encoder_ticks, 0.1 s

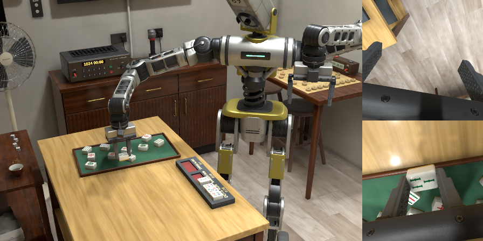R joints 44 68 -51 79 -103 83 -30, 428 -479 71, -1 1 -100, 58 -81 -2, 38. L joints 122 32 -107 74 -65 98 -140, 506 197 377, 0 0 -100, 0 100 0, 110. Torso joints 448. Base. Camera 1840 98 903, -88 -21 -42, -22 97 -2
2547,2827,1472,2951,871,2997,1711,38,3433,2413,834,2888,1311,3168,451,110,448,0,0,2048

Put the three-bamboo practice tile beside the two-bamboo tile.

2554,2797,1465,3014,854,3017,1796,29,3433,2413,834,2888,1311,3168,451,110,448,0,0,2048
